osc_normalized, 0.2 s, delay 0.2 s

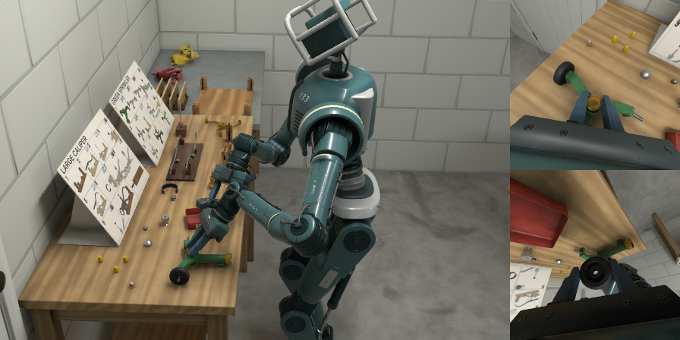R 369 186 112, 36 61 -71, -86 51 0, 55. L 435 325 58, 63 28 -73, 34 -94 -6, 25. Base. Camera 212 1667 1111, 3 -86 -51, -100 -4 1

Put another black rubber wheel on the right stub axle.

[0.000, 0.000, 0.000, 0.000, 0.000, 0.000, 0.18, -0.023, 0.008, 0.031, -0.035, -0.091, -0.021, 0.78, 0.000, 0.000, 0.000]
